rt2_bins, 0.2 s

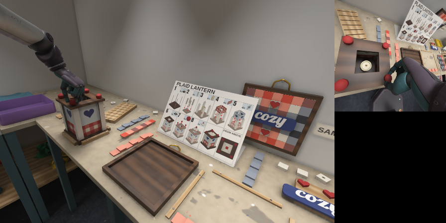R 450 382 216, -23 14 -96, 84 -47 -27, 9, tips 15 30 124, 17 64 124, 6 45 63, -10 43 56, -22 42 51. Base. Camera 265 -339 466, 67 62 -41, 69 -72 4

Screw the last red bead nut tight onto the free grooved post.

0 127 127 128 128 128 45 255 128 127 128 128 128 128 128 128 128 128 128 128 128 128 128 128 128 128
